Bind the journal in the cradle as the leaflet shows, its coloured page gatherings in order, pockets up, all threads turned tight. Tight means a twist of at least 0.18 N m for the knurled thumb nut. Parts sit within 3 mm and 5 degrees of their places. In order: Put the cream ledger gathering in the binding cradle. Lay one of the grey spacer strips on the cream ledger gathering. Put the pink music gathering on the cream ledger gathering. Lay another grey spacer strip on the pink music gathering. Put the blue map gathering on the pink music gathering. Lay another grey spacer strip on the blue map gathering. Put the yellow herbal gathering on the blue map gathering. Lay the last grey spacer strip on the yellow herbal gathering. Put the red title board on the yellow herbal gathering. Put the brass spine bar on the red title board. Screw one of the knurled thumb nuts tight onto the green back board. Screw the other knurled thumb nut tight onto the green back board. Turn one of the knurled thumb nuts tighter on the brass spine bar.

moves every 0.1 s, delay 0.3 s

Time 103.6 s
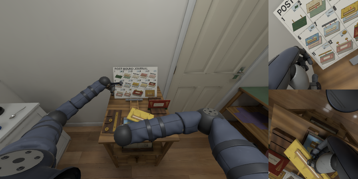C539 R511623324522529593510594469000t518540624i521555625m503550625r488546621l472549609e570572297 L458627401500600505503505400016t517475607i517432608m506457574r490460566l479461560e409594312

R497505497503494499500e504511495
Re502503499
hold
hold
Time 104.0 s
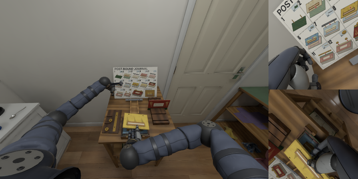C539 R507629320499517599518597484000t517540624i521555625m503550625r488546621l472549609e574585292 L458627401500600505503505400016t517475607i517432608m506457574r490460566l479461560e409594312

R500500500501500499500e500503499
R500501501501500498500t494537478e499507497
R499502501502499496500e496508497
R499502500503499494500
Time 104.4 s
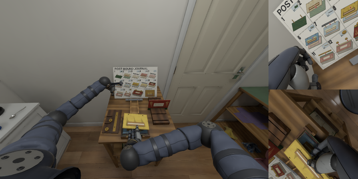C539 R507629320499517599519597484000t517540624i521555625m503550625r488546621l472549609e575586292 L458627401500600505503505400016t517475607i517432608m506457574r490460566l479461560e409594312

R499504499502499494500e494508498
R499505500502499495500e496510496
R499507500501499497500e498511495
R500508499e499511494
